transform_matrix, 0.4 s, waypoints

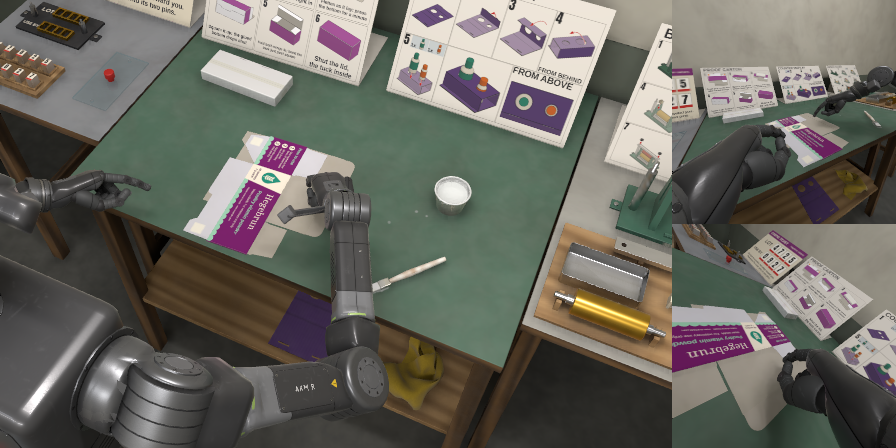R 596 -144 827, 13 16 -98, 82 54 19, 0, tips 32 78 95, 28 110 122, 5 40 64, -10 38 59, -22 37 54. L 392 168 887, 14 -65 -74, -95 14 -29, 0, tips 33 -78 94, 29 -110 122, 5 -40 64, -10 -38 59, -22 -37 54. Base. Camera -193 -522 1976, 54 24 -81, 42 -91 1
right matrix: -0.564 0.816 0.126 0.596 0.824 0.544 0.158 -0.144 0.061 0.193 -0.979 0.827; gripper: 0.000; thumb: 0.032 0.078 0.095; index: 0.028 0.110 0.122; middle: 0.005 0.040 0.064; ring: -0.010 0.038 0.059; little: -0.022 0.037 0.054
left matrix: -0.293 -0.946 0.137 0.392 -0.744 0.135 -0.654 0.168 0.600 -0.294 -0.744 0.887; gripper: 0.000; thumb: 0.033 -0.078 0.094; index: 0.029 -0.110 0.122; middle: 0.005 -0.040 0.064; ring: -0.010 -0.038 0.059; little: -0.022 -0.037 0.054
base: 0.000 0.000 0.000

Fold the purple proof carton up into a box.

right matrix: -0.564 0.817 0.125 0.595 0.824 0.545 0.158 -0.143 0.061 0.192 -0.980 0.809; thumb: 0.033 0.078 0.095
left matrix: -0.302 -0.938 0.173 0.361 -0.671 0.080 -0.737 0.155 0.677 -0.338 -0.653 0.874; thumb: 0.033 -0.079 0.094; middle: 0.005 -0.041 0.065
